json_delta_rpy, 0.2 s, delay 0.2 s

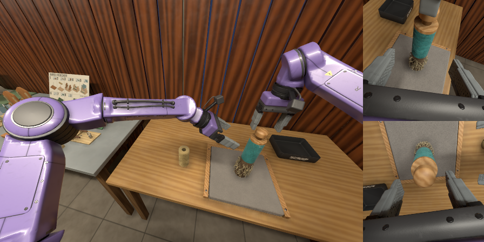R 507 -250 343, 0 0 -100, 2 100 0, 73. L 494 -133 298, 8 -84 -54, -99 -10 0, 94. Base. Camera 136 7 624, 79 11 -61, 13 -99 0

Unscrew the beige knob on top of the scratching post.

{"right": {"position": {"x": -0.1, "y": 0.0, "z": -4.9}}}
